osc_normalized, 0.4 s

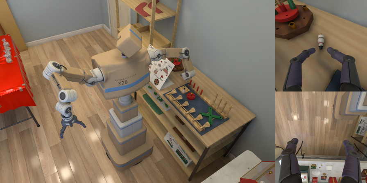R 287 -520 345, 0 0 -100, 0 100 0, 126, tips 0 -74 146, 0 74 147. L 17 724 42, -47 60 -65, 78 62 0, 32, tips 0 25 146, 0 -24 147. Base. Camera 1070 -552 1417, -59 38 -72, 52 85 2

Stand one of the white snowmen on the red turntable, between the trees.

[0.000, 0.000, 0.000, 0.000, 0.000, 0.000, -1.00, 0.000, 0.000, 0.000, 0.000, 0.000, 0.000, -0.026, 0.023, -0.032, 0.007, 0.013, -0.014, 0.49, 0.000, 0.000, 0.000, 0.000, 0.000, 0.000, 0.000, 0.000, 0.000]
